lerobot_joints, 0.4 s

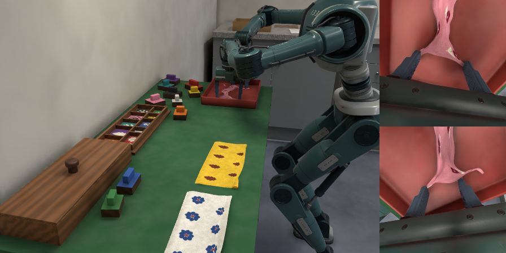R joints 87 35 -103 112 -97 77 4, 392 -108 19, 0 2 -100, 96 -27 0, 57. L joints 73 29 -84 105 75 -90 -8, 415 79 19, 1 -1 -100, -99 -13 -1, 82. Torso joints 313. Base. Camera 217 1477 490, 23 -89 -40, -97 -25 0
{"right_j1.pos": 87.3, "right_j2.pos": 35.4, "right_j3.pos": -102.5, "right_j4.pos": 112.1, "right_j5.pos": -97.0, "right_j6.pos": 76.9, "right_j7.pos": 3.5, "right_grip.pos": 52, "left_j1.pos": 72.7, "left_j2.pos": 29.4, "left_j3.pos": -84.4, "left_j4.pos": 104.7, "left_j5.pos": 74.6, "left_j6.pos": -90.5, "left_j7.pos": -8.4, "left_grip.pos": 75, "t1.pos": 312.7, "forward.pos": 0.0, "left.pos": 0.0, "turn_left.pos": 0.0}

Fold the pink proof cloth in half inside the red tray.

{"right_j1.pos": 85.4, "right_j2.pos": 34.7, "right_j3.pos": -103.9, "right_j4.pos": 110.5, "right_j5.pos": -98.2, "right_j6.pos": 75.5, "right_j7.pos": 2.5, "right_grip.pos": 56, "left_j1.pos": 71.8, "left_j2.pos": 28.9, "left_j3.pos": -85.1, "left_j4.pos": 103.4, "left_j5.pos": 74.6, "left_j6.pos": -89.8, "left_j7.pos": -9.2, "left_grip.pos": 75, "t1.pos": 309.4, "forward.pos": -0.1, "left.pos": 0.1, "turn_left.pos": 0.0}
